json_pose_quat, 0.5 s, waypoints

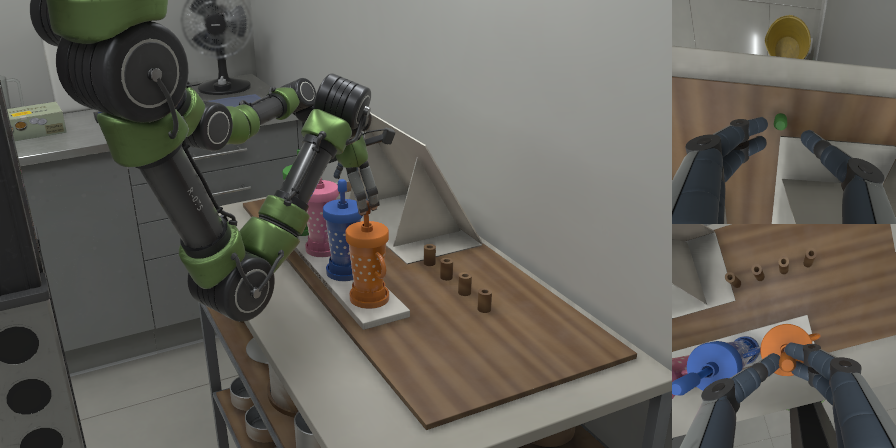R 506 0 1131, 23 -5 -97, -18 -98 1, 6, tips 0 -11 145, 12 10 146, -12 14 146. L 659 553 963, 0 0 -100, 100 0 0, 36, tips 0 27 146, 12 -26 146, -12 -26 146. Base. Camera -38 -1155 1698, 35 83 -43, 91 -40 -4
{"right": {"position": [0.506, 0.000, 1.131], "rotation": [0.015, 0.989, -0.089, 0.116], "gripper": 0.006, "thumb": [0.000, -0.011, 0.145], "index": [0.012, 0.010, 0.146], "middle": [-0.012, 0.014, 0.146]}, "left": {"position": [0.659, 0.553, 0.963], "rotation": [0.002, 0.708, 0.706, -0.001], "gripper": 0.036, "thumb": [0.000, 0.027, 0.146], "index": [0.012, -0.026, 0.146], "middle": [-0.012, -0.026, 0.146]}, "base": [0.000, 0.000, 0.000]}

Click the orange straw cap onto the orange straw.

{"right": {"position": [0.506, 0.000, 1.135], "gripper": 0.000, "thumb": [0.000, -0.005, 0.143], "index": [0.012, 0.007, 0.145], "middle": [-0.012, 0.007, 0.144]}, "left": {"index": [0.012, -0.027, 0.146]}}
